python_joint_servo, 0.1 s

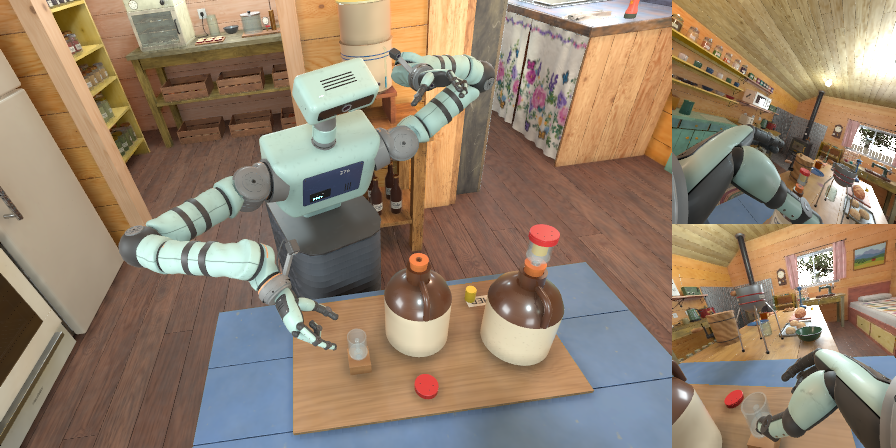R joints 72 88 -40 120 -141 50 -76, 642 -212 121, 38 73 -57, 89 -46 1, 35, tips 13 7 104, 13 72 105, 5 36 62. L joints 51 116 46 144 -128 92 -62, 398 177 395, 73 -64 -25, -69 -66 -29, 81, tips 13 10 103, 18 -89 104, 3 -89 105. Torso joints 68. Camera 1067 -333 693, -75 27 -60, 41 91 -10
right.servo_j([1.256, 1.540, -0.697, 2.097, -2.461, 0.865, -1.325])
right.gripper.move(0.035)
right.move_thumb(0.013, 0.007, 0.104)
right.move_index(0.013, 0.072, 0.105)
right.move_middle(0.005, 0.036, 0.062)
left.servo_j([0.891, 2.027, 0.807, 2.507, -2.233, 1.613, -1.088])
left.gripper.move(0.081)
left.move_thumb(0.013, 0.010, 0.103)
left.move_index(0.018, -0.089, 0.104)
left.move_middle(0.003, -0.089, 0.105)
torso.move(0.068)

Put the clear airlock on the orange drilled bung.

right.servo_j([1.257, 1.523, -0.703, 2.095, -2.484, 0.875, -1.319])
right.gripper.move(0.033)
right.move_thumb(0.013, 0.009, 0.104)
right.move_index(0.013, 0.071, 0.105)
left.servo_j([0.890, 2.026, 0.806, 2.508, -2.234, 1.613, -1.087])
